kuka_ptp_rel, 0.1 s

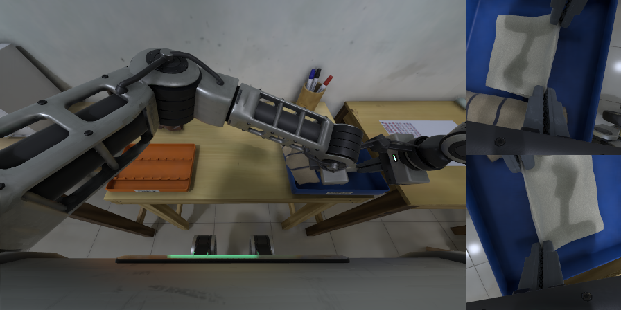R joints 108 101 -126 129 71 -61 -58, 329 -376 53, 29 9 -95, 96 -1 29, 3. L joints 85 -22 -107 80 -117 55 20, 330 -270 51, 27 -42 -87, -96 0 -29, 3. Torso joints 336. Base. Head 0 56. Camera 111 0 446, 56 0 -83, 0 -100 0

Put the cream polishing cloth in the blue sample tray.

R: PTP_REL {A1 -0.47, A2 -0.51, A3 -0.32, A4 -0.43, A5 0.44, A6 -0.16, A7 -0.06}
R: GRIP(0.0)
L: PTP_REL {A1 -0.64, A2 -0.01, A3 -0.01, A4 -0.33, A5 0.68, A6 -0.28, A7 -0.38}
L: GRIP(0.2)
